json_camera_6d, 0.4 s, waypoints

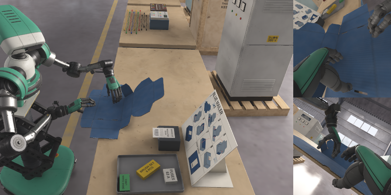R -350 62 1640, 75 31 59, 55 -78 -30, 68, tips 15 5 124, 21 89 126, 4 88 125, -12 89 122, -27 90 109. L -226 2 1719, -5 83 55, -50 -50 71, 77, tips 15 -1 124, 21 -93 125, 4 -93 125, -13 -94 121, -28 -95 107. Base. Camera 1012, 4 -82 -56
{"right": {"position": [-0.350, 0.062, 1.640], "rotation": [-0.366, -0.545, 0.754, 0.551, -0.780, -0.297], "gripper": 0.068, "thumb": [0.015, 0.005, 0.124], "index": [0.021, 0.089, 0.126], "middle": [0.004, 0.088, 0.125], "ring": [-0.012, 0.089, 0.122], "little": [-0.027, 0.090, 0.109]}, "left": {"position": [-0.226, 0.002, 1.719], "rotation": [-0.866, 0.240, -0.440, -0.498, -0.501, 0.707], "gripper": 0.077, "thumb": [0.015, -0.001, 0.124], "index": [0.021, -0.093, 0.125], "middle": [0.004, -0.093, 0.125], "ring": [-0.013, -0.094, 0.121], "little": [-0.028, -0.095, 0.107]}, "base": [0.000, 0.000, 0.000]}

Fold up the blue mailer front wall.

{"right": {"position": [-0.351, 0.062, 1.640], "rotation": [-0.364, -0.546, 0.755, 0.552, -0.779, -0.297], "gripper": 0.068, "thumb": [0.015, 0.006, 0.124], "index": [0.021, 0.088, 0.125], "middle": [0.004, 0.088, 0.126], "ring": [-0.012, 0.089, 0.122], "little": [-0.027, 0.090, 0.109]}, "left": {"position": [-0.222, 0.032, 1.738], "rotation": [-0.891, 0.226, -0.393, -0.452, -0.516, 0.727], "gripper": 0.077, "thumb": [0.015, -0.001, 0.124], "index": [0.021, -0.092, 0.125], "middle": [0.004, -0.093, 0.125], "ring": [-0.013, -0.094, 0.121], "little": [-0.028, -0.095, 0.107]}, "base": [0.000, 0.000, 0.001]}
